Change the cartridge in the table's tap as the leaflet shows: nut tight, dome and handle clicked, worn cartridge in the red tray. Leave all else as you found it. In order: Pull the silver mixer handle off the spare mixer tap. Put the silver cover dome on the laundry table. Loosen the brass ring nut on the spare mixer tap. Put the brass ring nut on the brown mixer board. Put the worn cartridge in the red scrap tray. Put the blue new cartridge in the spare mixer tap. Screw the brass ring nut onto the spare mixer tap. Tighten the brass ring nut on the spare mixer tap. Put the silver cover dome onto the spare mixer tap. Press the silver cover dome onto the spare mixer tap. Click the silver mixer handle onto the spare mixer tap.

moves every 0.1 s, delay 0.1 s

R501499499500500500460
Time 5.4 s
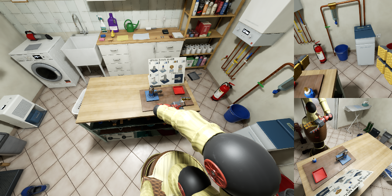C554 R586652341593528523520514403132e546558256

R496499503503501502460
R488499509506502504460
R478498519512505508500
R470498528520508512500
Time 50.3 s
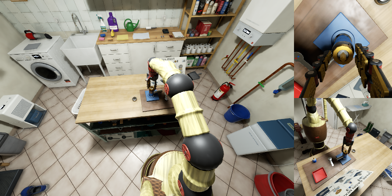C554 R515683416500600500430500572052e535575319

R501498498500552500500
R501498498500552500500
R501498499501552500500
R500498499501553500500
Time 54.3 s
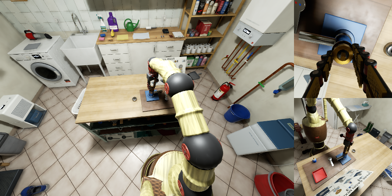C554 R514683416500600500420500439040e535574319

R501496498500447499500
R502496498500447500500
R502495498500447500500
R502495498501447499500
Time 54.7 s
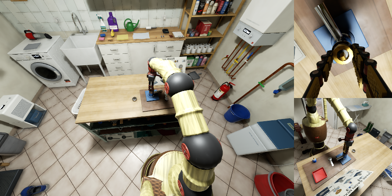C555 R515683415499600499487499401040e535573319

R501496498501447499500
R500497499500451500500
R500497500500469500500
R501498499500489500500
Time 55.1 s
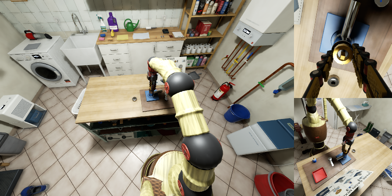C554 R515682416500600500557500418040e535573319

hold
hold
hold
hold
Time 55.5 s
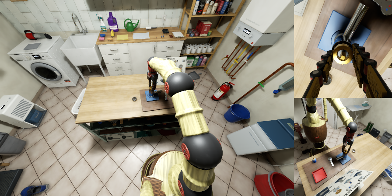C554 R515682415500600500560500420040e535573319

R501493499
R501487499
R501479499
R501475496
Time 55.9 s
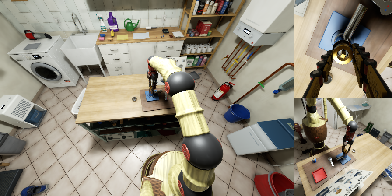C554 R515678415500600500560500420040e535571318

R502471485500505500500
R503473471500512500500
R504482458500525500500
R505494451499538500500
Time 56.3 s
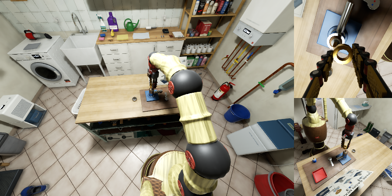C554 R515668405500600501543501410040e537561307

R506506453499546501500
R505515460499549501500
R504525469499549500500
R503532478499549500500
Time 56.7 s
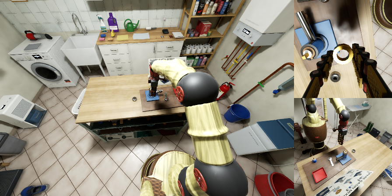C554 R517675389500600501474501404040e538555298

R502537487499549500500
R501540494500549500500
R501545497500548500500
R501547498501545501500
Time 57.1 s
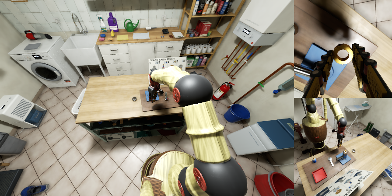C554 R517693385501600499416500446040e537562303

R501543498501533501500
R501535498501519500500
R501525499501509500500
R501516499
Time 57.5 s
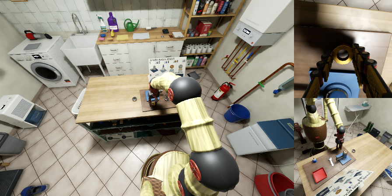C554 R517710385500600500403500477040e535569308

R501509499
R501505499
R501501499
hold
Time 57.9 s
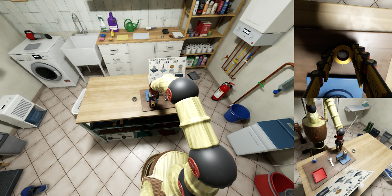C554 R517712385500600500403500478040e535571310

hold
R501498499
hold
hold
hold
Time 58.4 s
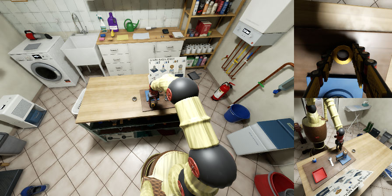C554 R517712385500600500403500477040e535571310

R500499499500500500514
hold
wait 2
R501498499
hold
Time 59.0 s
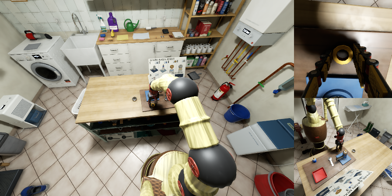C554 R517713385500600500403500477052e535571310

R501493498501500500500
R501481498502500501500
R501467499504500501500
R501456499506501501500
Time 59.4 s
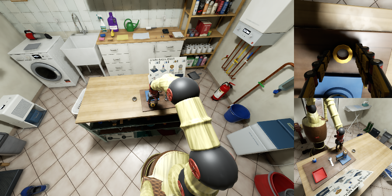C554 R517708385499600502403500477054e536566305

R500451499507501502500
R500449500508500502500
R501451503508500502500
R500452509509501502500
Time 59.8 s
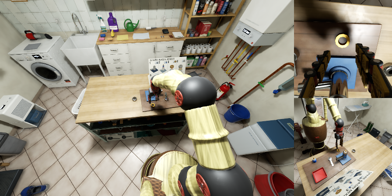C554 R517687386497599514402500478054e539554292

R500457518509501502500
R499467530508500502500
R499480539508500502500
R498491541507501501500
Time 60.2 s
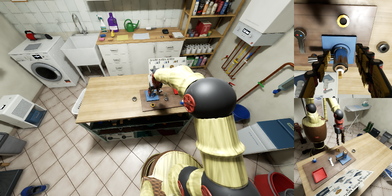C554 R517671399494596528402500479054e540552291

R499498534505501501500
R499502524504500501500
R500502514
hold
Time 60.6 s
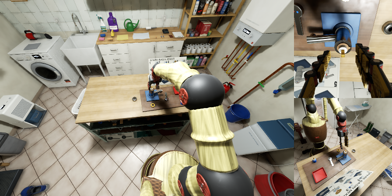C554 R516672409493594532402500479054e540555296

R501498500
hold
hold
R500510503
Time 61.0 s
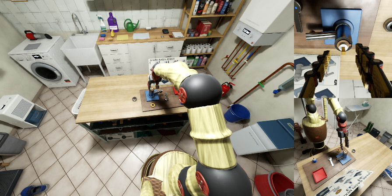C554 R516672410493594533402500479054e540555297

R499521506
R499525507
R499519506
R500513503
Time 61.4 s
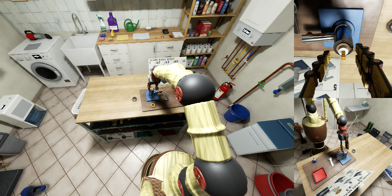C554 R515681413493594532402500480054e538561302

R500507501
R500503500
hold
hold
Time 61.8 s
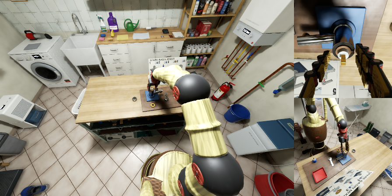C554 R515684414493594533402500480054e538562304

hold
R501498498500500500460
R501498498500500500460
R501498499501500500460
hold
R501498499500500500460
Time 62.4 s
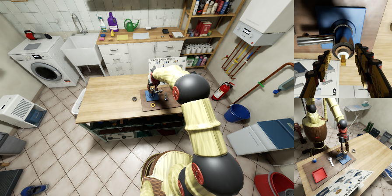C554 R515684414493594533402500480045e538562304

R501498499500500500460
hold
hold
hold
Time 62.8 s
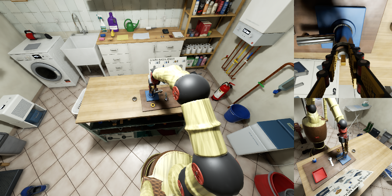C554 R515684414493594533402500479023e538562304

hold
R501497498
R501491498
R501482499
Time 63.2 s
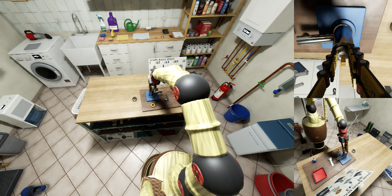C554 R515684414493594533402500479022e538561303

R501472499
R504465498
R516463501500502500500
R531467503500503500500
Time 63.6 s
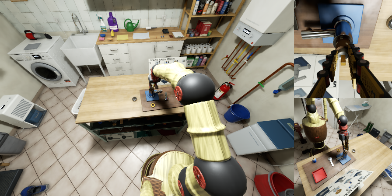C554 R516672414493594534402500480022e540556299

R545480506500505500500
R553491507500507500500
R556499507500508500500
R556499507500508499500
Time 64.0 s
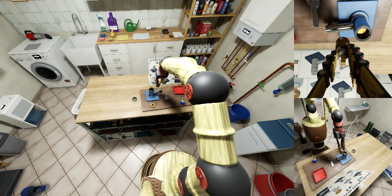C554 R536666417495594534401499488022e548555299

R556497507500509499500
R556497506500510499500
R557499506500510500500
R557501507501510500500
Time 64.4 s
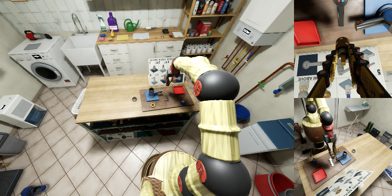C554 R559666420500594533400499501022e556556302

R555506507501510499500
R552512506500509499500
R544522505500507499500
R534530504501506499500
